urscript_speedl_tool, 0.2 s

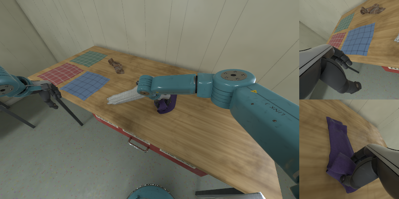R 67 488 392, -3 100 -1, 90 3 43, 20, tips 15 29 124, 21 64 125, 4 65 125. L -415 361 316, 0 100 0, 38 -1 -92, 50, tips 15 -14 124, 21 -79 125, 4 -79 125. Base. Head -5 48. Camera 1313, 0 74 67, 100 0 0

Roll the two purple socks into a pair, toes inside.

speedl(in_tool([-0.001, 0.029, -0.009, -0.17, 0.00, 0.00]), a=5) # right
rq_move(175) # right
set_thumb([0.000, -0.015, 0.001]) # right
set_index([0.000, 0.013, 0.002]) # right
set_middle([0.000, 0.012, 0.000]) # right
speedl(in_tool([0.000, 0.000, 0.000, 0.00, 0.00, 0.00]), a=5) # left
rq_move(122) # left
set_thumb([0.000, 0.000, 0.000]) # left
set_index([0.000, 0.000, 0.000]) # left
set_middle([0.000, 0.000, 0.000]) # left
set_base([0.000, 0.000, 0.00])
set_head([0.00, 0.00])
